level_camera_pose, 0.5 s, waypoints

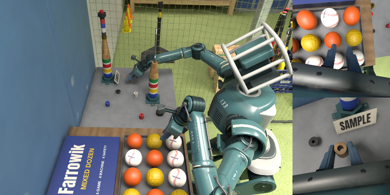R -99 972 1303, -70 71 6, 8 0 100, 31. L 90 736 616, -39 91 14, 34 0 94, 24. Base. Camera 1030, 2 66 75, 100 -2 0
R475743576430571506508500600031 L523684404461591514534500594024 B500500500

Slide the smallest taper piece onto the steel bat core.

R486696574429571499499500600018
